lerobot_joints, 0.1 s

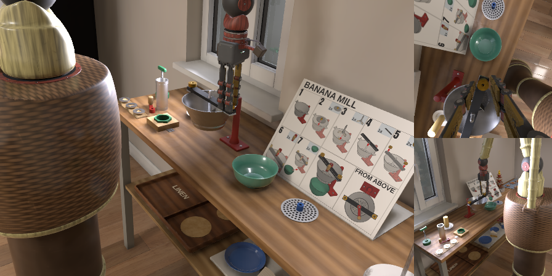R joints 23 15 41 97 1 26 -125, 490 -189 225, 1 0 -100, -98 -20 -1, 37. Torso joints 416. Base. Camera -289 -886 665, 62 62 -48, 73 -69 5
{"j1.pos": 22.5, "j2.pos": 14.8, "j3.pos": 41.1, "j4.pos": 97.0, "j5.pos": 0.6, "j6.pos": 26.5, "j7.pos": -124.5, "grip.pos": 28, "t1.pos": 416.1, "forward.pos": 0.0, "left.pos": 0.0, "turn_left.pos": 0.0}

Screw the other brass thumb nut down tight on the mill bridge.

{"j1.pos": 22.6, "j2.pos": 14.6, "j3.pos": 41.2, "j4.pos": 97.1, "j5.pos": 0.5, "j6.pos": 26.2, "j7.pos": -152.5, "grip.pos": 0, "t1.pos": 416.1, "forward.pos": 0.0, "left.pos": 0.1, "turn_left.pos": 0.0}
